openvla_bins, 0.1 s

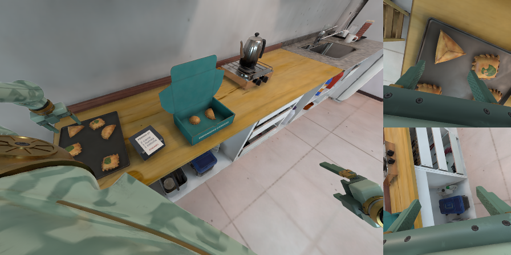R 474 180 429, 16 -12 98, 43 90 4, 110. L -614 -7 632, -7 55 83, 80 -46 38, 84. Base. Head 28 50. Camera 552, 0 -64 -77

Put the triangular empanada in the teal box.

128 128 128 128 128 128 255 124 128 138 128 128 128 196 128 128 128 128 128
